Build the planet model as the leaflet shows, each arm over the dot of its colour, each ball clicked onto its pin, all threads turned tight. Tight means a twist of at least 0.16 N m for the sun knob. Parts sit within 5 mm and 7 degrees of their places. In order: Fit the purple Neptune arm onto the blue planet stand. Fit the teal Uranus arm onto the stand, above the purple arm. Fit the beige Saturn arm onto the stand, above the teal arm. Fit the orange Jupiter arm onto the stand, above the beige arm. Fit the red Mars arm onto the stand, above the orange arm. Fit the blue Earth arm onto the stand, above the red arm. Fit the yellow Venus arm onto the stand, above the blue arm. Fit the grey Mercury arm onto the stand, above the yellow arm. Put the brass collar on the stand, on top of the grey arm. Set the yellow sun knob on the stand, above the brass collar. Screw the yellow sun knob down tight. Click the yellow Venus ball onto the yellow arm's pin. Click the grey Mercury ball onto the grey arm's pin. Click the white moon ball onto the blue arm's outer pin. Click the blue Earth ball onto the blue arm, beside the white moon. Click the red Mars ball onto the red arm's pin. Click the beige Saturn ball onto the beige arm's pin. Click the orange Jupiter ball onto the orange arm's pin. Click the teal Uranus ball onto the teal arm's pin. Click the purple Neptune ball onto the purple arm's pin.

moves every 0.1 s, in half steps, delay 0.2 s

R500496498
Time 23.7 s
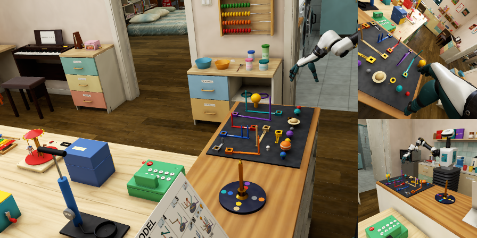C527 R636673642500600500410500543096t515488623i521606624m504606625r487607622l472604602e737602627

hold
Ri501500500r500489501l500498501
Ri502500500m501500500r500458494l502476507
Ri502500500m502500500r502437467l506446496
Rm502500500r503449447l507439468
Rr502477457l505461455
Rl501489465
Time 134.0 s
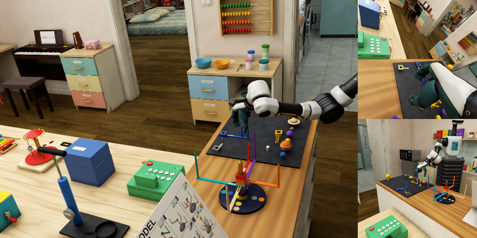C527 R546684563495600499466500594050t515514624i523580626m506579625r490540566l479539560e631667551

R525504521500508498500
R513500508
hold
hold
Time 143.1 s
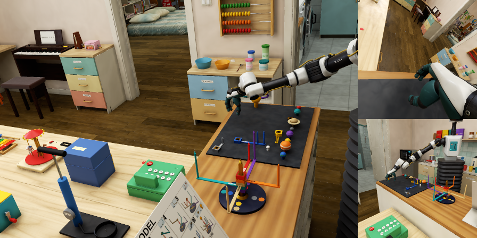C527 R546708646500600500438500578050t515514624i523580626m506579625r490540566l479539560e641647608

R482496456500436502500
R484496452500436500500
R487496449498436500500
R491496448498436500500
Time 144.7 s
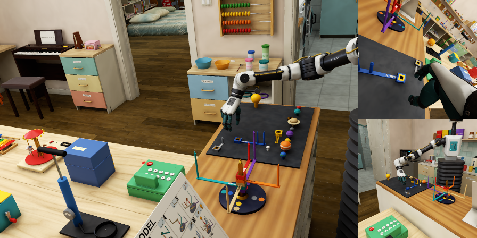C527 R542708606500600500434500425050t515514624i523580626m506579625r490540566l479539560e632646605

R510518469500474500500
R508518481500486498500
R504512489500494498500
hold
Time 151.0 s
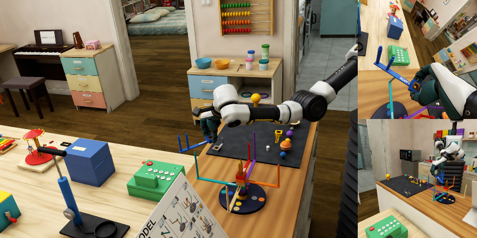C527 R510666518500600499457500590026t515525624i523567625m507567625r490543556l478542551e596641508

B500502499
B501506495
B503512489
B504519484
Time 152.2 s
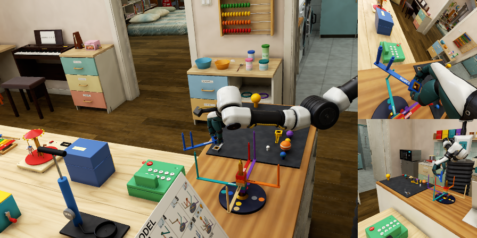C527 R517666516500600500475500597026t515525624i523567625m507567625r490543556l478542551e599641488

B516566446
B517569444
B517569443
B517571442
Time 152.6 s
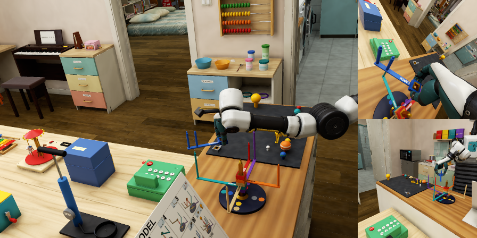C527 R522666511500600500491500600026t515525624i523567625m507567625r490543556l478542551e598640472

B518572440
Ri499488497 B518571442
R531480487 B516569444
B515569448
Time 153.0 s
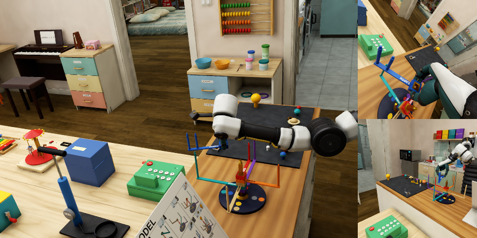C527 R522669509501600499506501600026t515525624i523567625m507566625r490543556l478542551e597643459

B515568450
B515560451
B514554453
B513550456
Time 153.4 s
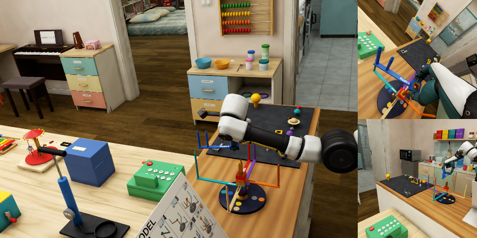C527 R530665500500600500522500598026t515525624i524566626m507567625r490543556l478542551e592643444

B511545461
B509540466
B507535471
Rt503522493m498489496 B506529476
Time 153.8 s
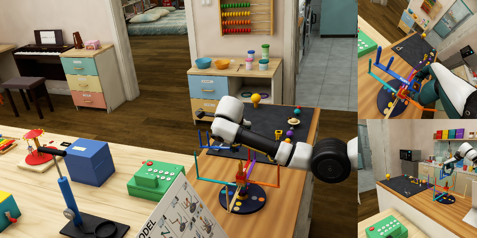C527 R531666499500600500535500594026t515525624i524566626m507567625r490543556l478542551e586644431

B504522482
B503515488
B502508494
hold
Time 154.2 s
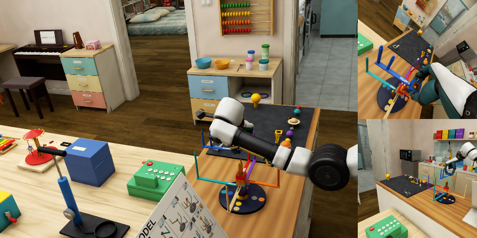C527 R532667497500600500541500591026t516525624i524567626m505566625r490543556l478542551e582643427

hold
hold
hold
Rm500490497
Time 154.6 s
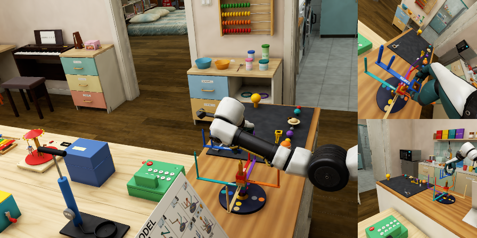C527 R533667497500600500541500591026t516525624i524567626m505566625r490543556l478542551e582643426

hold
hold
hold
Rt501522493i499487496
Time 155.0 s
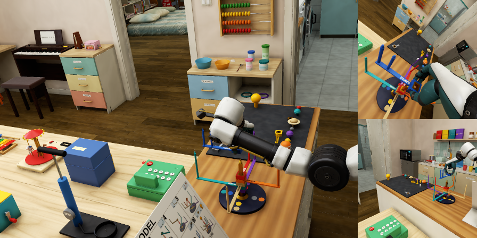C527 R532667497500600500541500591026t516525624i524567626m505566625r490543556l478542551e582643426

hold
hold
R504506501
R507514507500502500500
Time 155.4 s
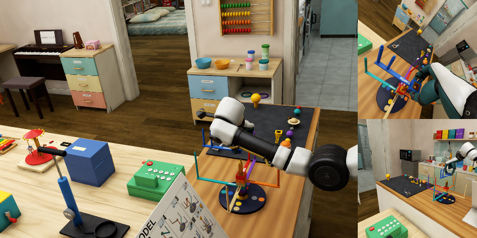C527 R532667497500600500541500591026t515525624i524566626m505566625r490543556l478542551e582643426

R510526510
R510532510502502500500
R508530503
R502520500
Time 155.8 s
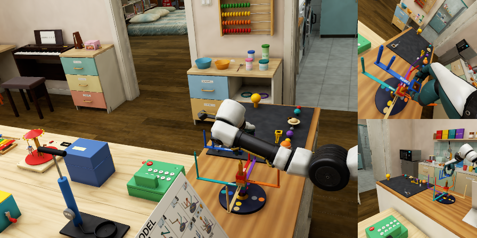C527 R534670499500600500542500591026t515525624i524566625m505566625r490543556l478542551e583644427

R501510496
R501504496
hold
hold
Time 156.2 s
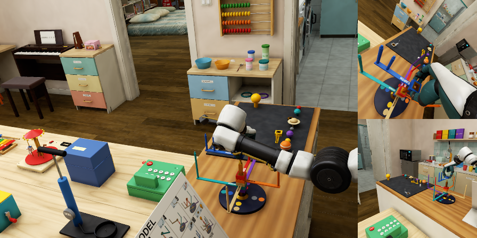C527 R534674500500600500542500591026t515525624i524566625m505566625r490543556l478542551e584646427

hold
hold
hold
R503500496
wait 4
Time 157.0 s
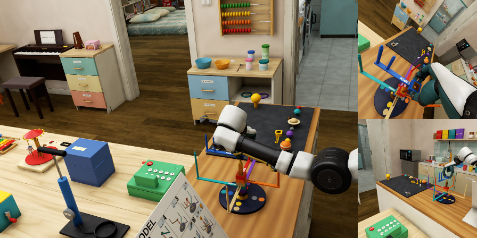C527 R534674500500600500542500591026t515525624i524566625m505566625r490543556l478542551e584647427

hold
R501498496
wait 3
R500508498
R500516500502498498500
R502526500
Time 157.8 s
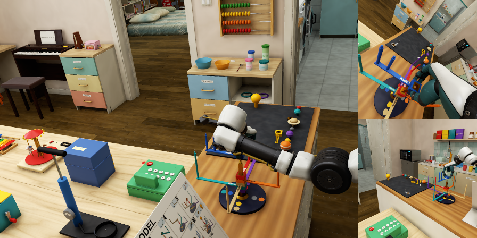C527 R534674500500600500542500591026t515525624i524566625m505566625r490543556l478542551e584647427

R500528498
R501530496
R501530496
R501534496
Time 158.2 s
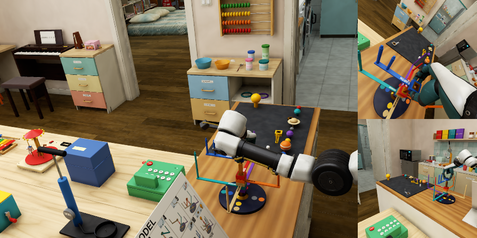C527 R534680500501600501541499591026t515525624i524566625m505566625r490543556l478542551e585648426

R500536498
R500542498
R501546496
R503544496
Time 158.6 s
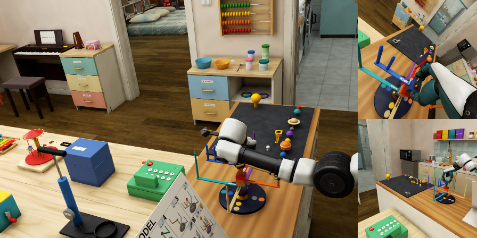C527 R534687500501600501541499591026t515525624i524566625m505566625r490543556l478542551e586650426

R501534496t501522494m501489496
R500522498
R500512498
R501506496
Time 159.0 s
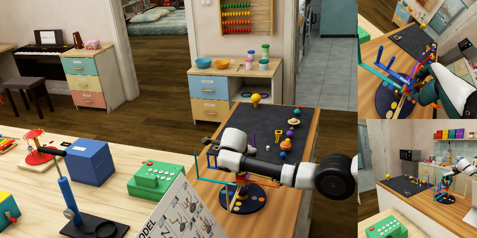C527 R535694500501600501541498591026t515525624i524566625m506566625r490543556l478542551e587651426

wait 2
Rt501512498i499494499m499494498
R501500496t500499500i500499500m500499500
Rt500498500i500502500m500502500
R501500496t500496500i500504500m500504500
R501498496t500491500i500512500m500511500r500499502l500499501
R500496498t500490500i499513500m500513500r500496504l501497503
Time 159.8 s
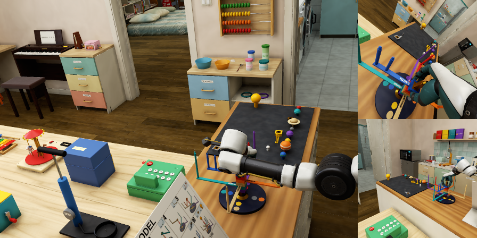C527 R535695500501600501541499591030t515523624i525567626m507568626r490543556l478542551e587651426

R500486498t500494500i499508500m500508500r500499505l500499504
R500474498r500499503l501499503
R500450498t500501500r500501505l501499505
R502430498
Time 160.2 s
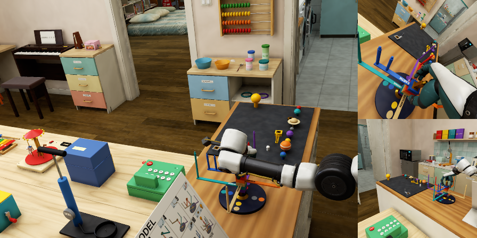C527 R535693500501600501541499591051t515513624i524580626m507580625r490541560l478540554e587651426

R509420498502496500500l500500504
R521426498500490498500r500500502
R538444501500482498500
R558462505500474500500r500499501
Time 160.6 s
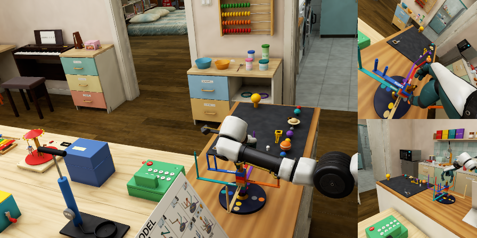C527 R535681500500600502541498591050t515514624i524580626m507580625r490541564l479539558e586650426

R582492507500464500500r500499501
R600514508498456500500
R602532507498454500500
R595538505500458500500
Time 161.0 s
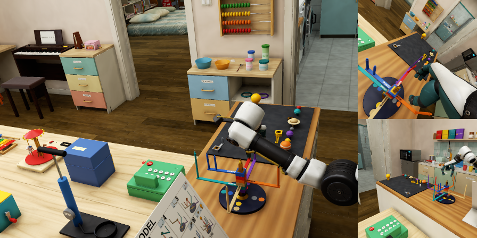C527 R546673501500600502524498597050t515514624i524580626m507580625r490541566l478539559e593659426

R575540504500466500500
R557534502500474500500
R538524501500482500500
R522514500500490500500
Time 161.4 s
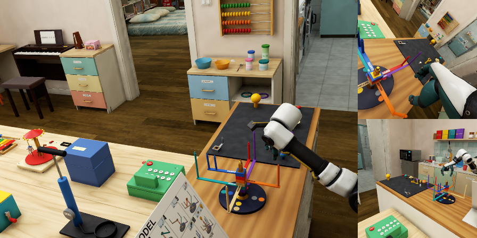C527 R566681503500600501493499600050t515515624i524580626m507580625r490540566l478539560e618675429

R511508498
R505504497500498500500
hold
hold
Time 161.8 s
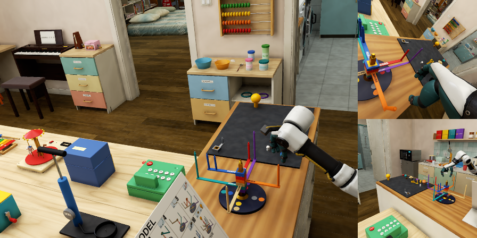C527 R571683503500600501486499599050t515515624i524580626m507580625r490540566l478539560e623677429

hold
B500499501
B500495503
B499488506
B499482509
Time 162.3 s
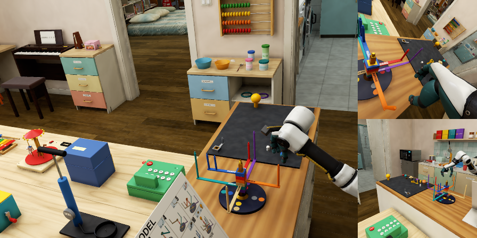C527 R571683503500600501485499599050t515515624i524580626m507580625r490540566l478539560e624677429

B499477513
B498471516
B498466518
B498461520
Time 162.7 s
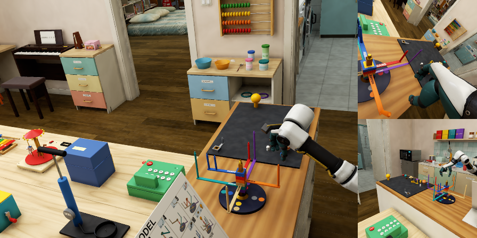C527 R571683507500600501483499599050t515515624i524580626m507580625r490540566l478539560e626676435

B498457523
B498454525
B498452526
R498500498 B498450527
